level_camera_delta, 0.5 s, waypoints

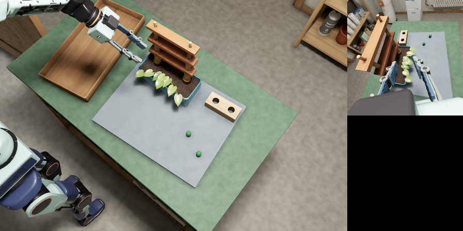R -123 960 640, 67 72 -18, -25 -1 -97, 48. Base. Camera 1276, 0 93 38, 100 0 0

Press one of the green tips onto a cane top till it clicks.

R597608373500463502500
